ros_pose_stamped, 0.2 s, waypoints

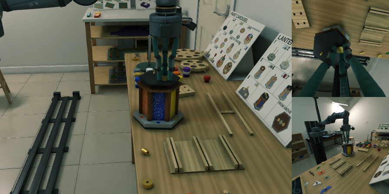R 719 133 1006, 2 0 -100, 78 -63 2, 24. Base. Camera 569 -766 1360, 9 90 -43, 100 -10 0
pose: {position: {x: 0.7194, y: 0.1328, z: 1.0059}, orientation: {x: 0.902, y: 0.432, z: 0.007, w: 0.005}}
gripper: {position: 0.0242}
base: {forward: 0.0000, left: 0.0000, turn_left: 0.000}

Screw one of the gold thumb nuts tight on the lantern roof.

pose: {position: {x: 0.7204, y: 0.1327, z: 1.0049}, orientation: {x: 0.889, y: 0.457, z: 0.008, w: 0.005}}
gripper: {position: 0.0118}
base: {forward: 0.0000, left: 0.0001, turn_left: 0.000}
